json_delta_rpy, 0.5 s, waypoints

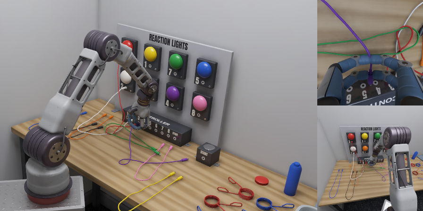R 717 -405 58, 20 14 -97, 77 59 24, 0, tips 19 -4 128, 18 6 128, -18 11 128, -18 -10 128. Base. Camera -925 -73 893, 89 -24 -39, -23 -97 8

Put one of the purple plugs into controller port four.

{"arm": {"position": {"x": 27.0, "y": 3.5, "z": -33.5}, "rotation": {"roll": 1.1, "pitch": -1.4, "yaw": 0.6}, "thumb": {"thumb_x": -0.7, "thumb_y": 17.9, "thumb_z": -14.3}, "index": {"index_x": 0.0, "index_y": -26.3, "index_z": -22.7}, "middle": {"middle_x": 0.0, "middle_y": -28.7, "middle_z": -22.6}, "ring": {"ring_x": 0.0, "ring_y": 27.5, "ring_z": -22.4}}, "base": {"forward": -0.1, "left": 0.1, "turn_left": 0.0}}
